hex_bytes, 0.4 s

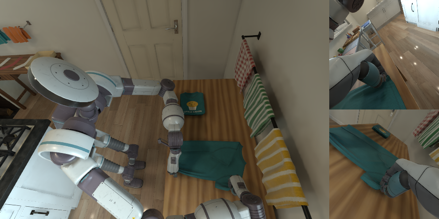R 273 1065 171, 0 100 0, 8 0 100, 0, tips 22 53 151, 31 68 154, 5 64 153. L -69 1068 286, 0 100 0, 8 0 100, 0, tips 20 -59 149, 25 -70 154, 5 -66 153. Base. Camera 1886, -10 81 58, 99 12 0

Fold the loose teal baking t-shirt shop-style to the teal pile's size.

80282278680180180FFFF7FC80D7F88027F07FA8008008007FF812791800800800FFF800800800800800800800800800800800800
